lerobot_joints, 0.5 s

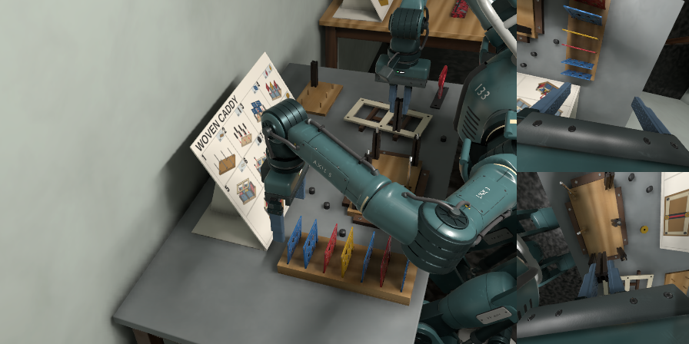R joints 134 18 -103 117 -51 76 0, 292 -18 207, 0 -1 -100, 100 -2 0, 18. L joints 130 70 -113 98 105 -103 27, 418 399 215, 0 0 -100, 0 100 0, 110. Torso joints 279. Base. Camera 141 1118 954, 32 -70 -63, -93 -36 -8
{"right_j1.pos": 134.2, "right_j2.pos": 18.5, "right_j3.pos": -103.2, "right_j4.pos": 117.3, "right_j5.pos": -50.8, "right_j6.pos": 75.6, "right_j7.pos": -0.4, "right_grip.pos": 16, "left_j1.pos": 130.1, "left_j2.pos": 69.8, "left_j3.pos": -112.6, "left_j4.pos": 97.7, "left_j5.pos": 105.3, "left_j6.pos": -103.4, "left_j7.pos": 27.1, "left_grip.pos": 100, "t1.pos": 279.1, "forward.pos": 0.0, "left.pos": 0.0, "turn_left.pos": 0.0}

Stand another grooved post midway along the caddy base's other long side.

{"right_j1.pos": 135.2, "right_j2.pos": 7.0, "right_j3.pos": -99.4, "right_j4.pos": 116.3, "right_j5.pos": -49.0, "right_j6.pos": 70.1, "right_j7.pos": 8.7, "right_grip.pos": 0, "left_j1.pos": 130.1, "left_j2.pos": 69.8, "left_j3.pos": -112.6, "left_j4.pos": 97.8, "left_j5.pos": 105.3, "left_j6.pos": -103.3, "left_j7.pos": 27.1, "left_grip.pos": 100, "t1.pos": 279.5, "forward.pos": -0.1, "left.pos": -0.1, "turn_left.pos": 0.0}
